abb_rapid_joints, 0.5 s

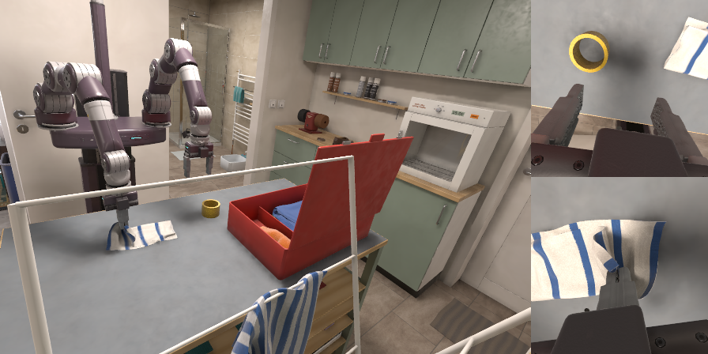R joints -14 55 17 77 4 30 13, 510 -69 909, 1 4 -100, -3 -100 -4, 2. L joints 4 30 17 96 0 37 -4, 468 213 1040, -1 0 -100, 1 -100 0, 80. Torso joints 819. Base. Camera 1373 -227 1462, -70 61 -38, 61 78 13
T_ROB_R: MoveAbsJ [-14.0,55.1,17.1,77.2,3.8,29.7,12.5], vmax, fine, tool0;
T_ROB_R: g_MoveTo 1.7;
T_ROB_L: MoveAbsJ [3.5,30.1,17.1,96.4,0.4,36.8,-3.5], vmax, fine, tool0;
T_ROB_L: g_MoveTo 80.3;
Set_torso [818.8];
Set_base [0.0,0.0,0.0];

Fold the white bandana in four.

T_ROB_R: MoveAbsJ [-20.2,55.4,14.2,74.3,-4.1,37.0,26.4], vmax, fine, tool0;
T_ROB_R: g_MoveTo 0.0;
Set_base [0.0,0.1,0.0];
